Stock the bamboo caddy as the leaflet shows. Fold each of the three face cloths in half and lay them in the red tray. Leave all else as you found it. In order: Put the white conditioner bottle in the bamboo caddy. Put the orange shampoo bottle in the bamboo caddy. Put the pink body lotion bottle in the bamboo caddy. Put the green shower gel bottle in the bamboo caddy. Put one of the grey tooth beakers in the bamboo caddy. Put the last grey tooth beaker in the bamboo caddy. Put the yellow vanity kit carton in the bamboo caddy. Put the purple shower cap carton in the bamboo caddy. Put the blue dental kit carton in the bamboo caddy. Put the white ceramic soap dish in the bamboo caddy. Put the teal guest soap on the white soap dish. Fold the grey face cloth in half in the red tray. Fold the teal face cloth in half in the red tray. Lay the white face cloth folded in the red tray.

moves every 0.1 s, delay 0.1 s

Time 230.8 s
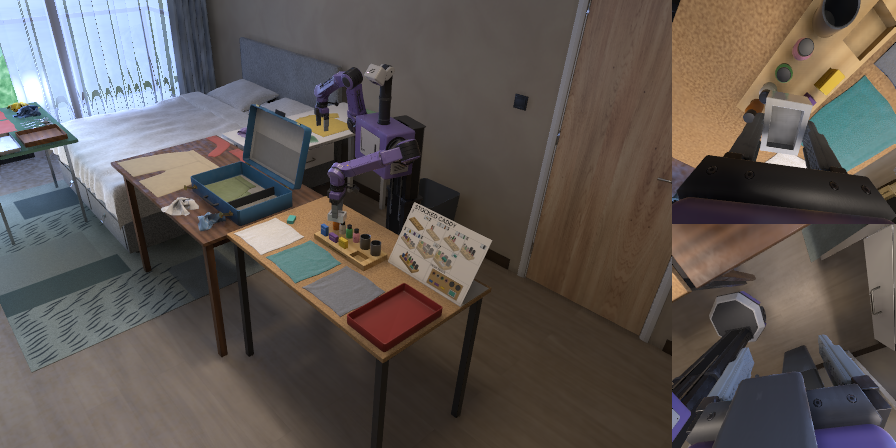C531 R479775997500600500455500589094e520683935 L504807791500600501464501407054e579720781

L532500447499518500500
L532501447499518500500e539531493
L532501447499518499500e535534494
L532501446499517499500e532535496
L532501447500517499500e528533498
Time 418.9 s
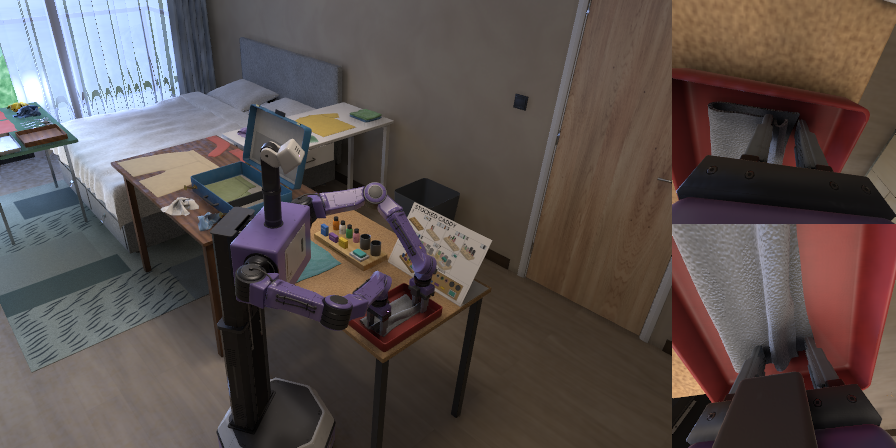C531 R542842631500600500566500425057e502762561 L586842662500600501565500424033e540741715

R502501498
hold
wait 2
R501498498 L501497500
R501495498 L500492500500500500503
R501489498 L500484500
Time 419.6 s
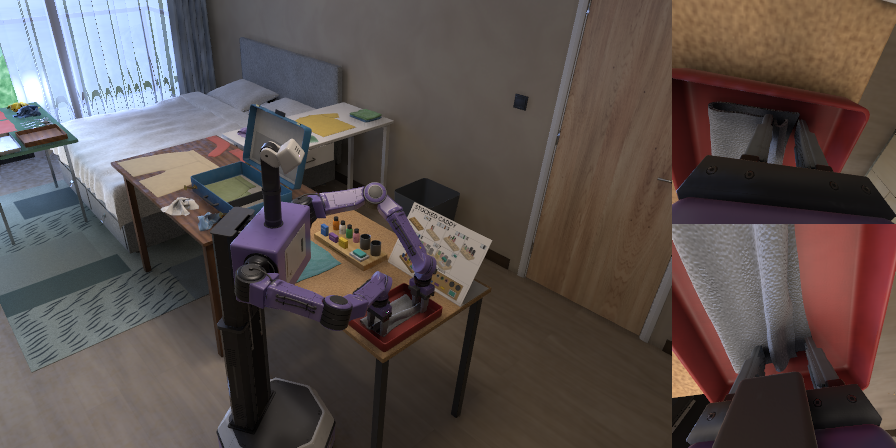C531 R542842631500600500566501425057e502762561 L586842662500600501565500424033e540741715

R501485499 L499478500499500500504
R500479500 L498471501499499500500
R499475501499500500500e501487499 L495467502
R498473501e500485497 L488467505500497500500
R496474501499499500497e499487496 L481471507500496500500
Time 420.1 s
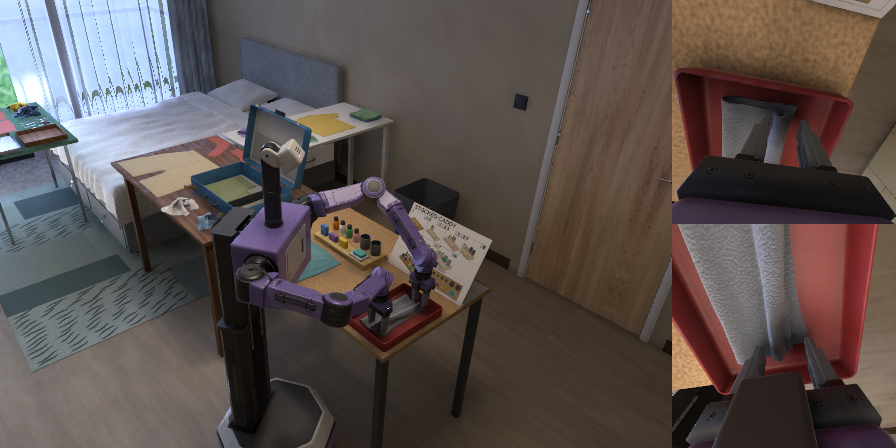C531 R542836630500600500566500425057e502758560 L586833663500600500565500424039e538735718

R492475501500497500500 L474477510500494501500
R488476502500495500497 L469481511500493501500e486480524
R484479502500494500500 L466485512500492501500
R481481502500492500496 L466486513500492500500
R479482502500492500500 L466487513500492500500
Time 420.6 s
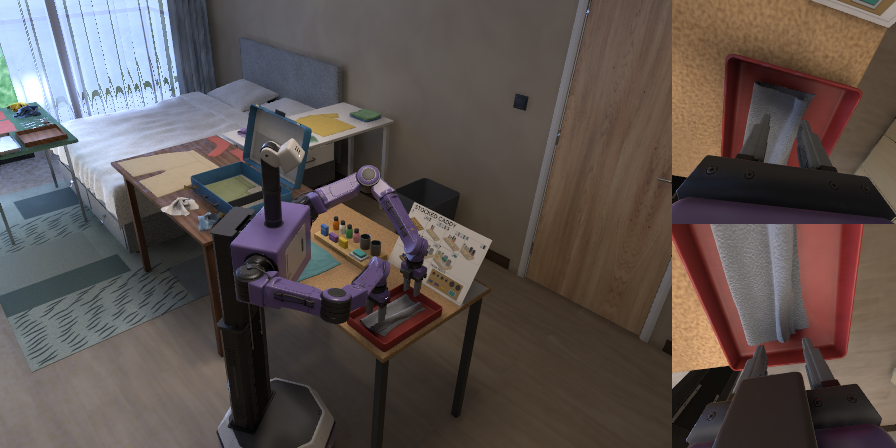C531 R539826631500600500569499427051e502753558 L576823666500600499571499430039e533727726

R478483503500491500497 L466486512500493500500
R478483503500491500500 L465487512501493501500
R478484503500491500500e497490495 L466487512501492501500
R480485502499492500500e498493497 L469488512500493501500
R482487502499493501496 L473489510500494501500
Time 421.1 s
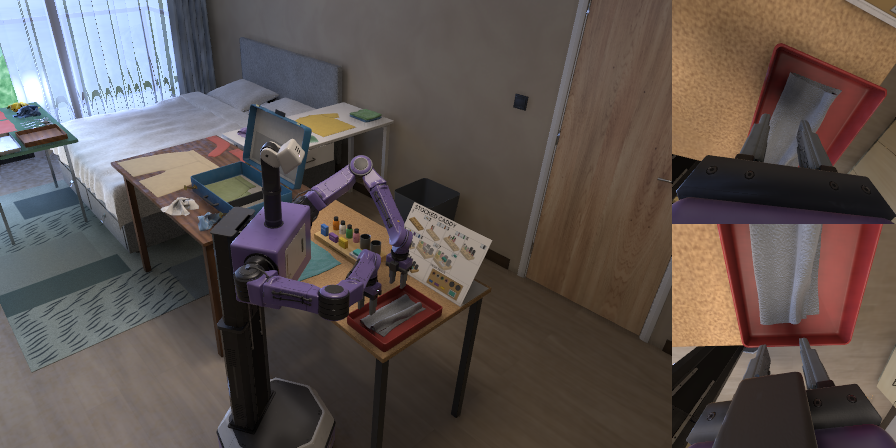C531 R530818632501600500577499437044e500747556 L562818672501600500578499438039e526720735

R486490501500495501500 L478492508500495501500e488495515
R490493501500496501500 L483494506e491497511
R494496500 Le495499507
L495498502500499500500
hold
